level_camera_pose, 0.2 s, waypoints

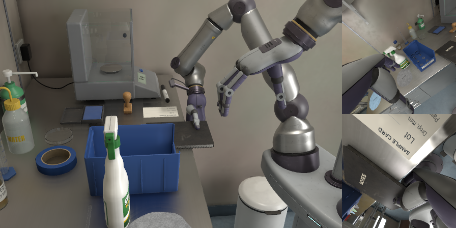R 95 637 1043, 10 1 -99, 0 100 1, 7, tips 17 39 137, 23 62 138, 5 63 137, -13 63 134. L 174 345 671, 0 100 0, 100 0 5, 106, tips 17 12 136, 28 -115 137, 6 -116 138, -18 -116 134. Camera 643, 1 48 87, 100 -1 0
R524659511510501401500600501007t500500500i500500500m500500500r500500500 L543586418500600500600500505106t500500500i500500500m500500500r500500500

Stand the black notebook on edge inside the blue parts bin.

R524656510509500400501600500000t505539480i498475488m500489495r501492497
